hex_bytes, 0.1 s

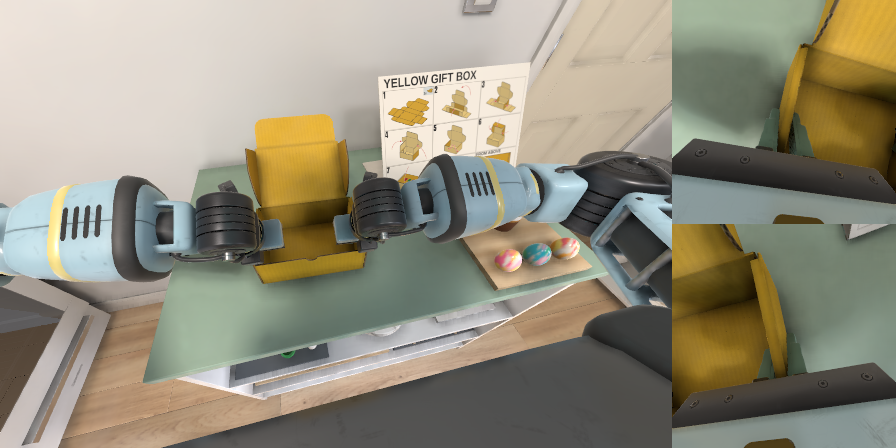R 45 428 319, -8 90 42, 99 1 16, 9. L -160 414 286, -9 89 46, 98 0 19, 14. Base. Head -12 50. Camera 452, 0 77 64, 100 0 0

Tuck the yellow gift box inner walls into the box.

800800800800800800EBE800800800800800800E29800800800800800
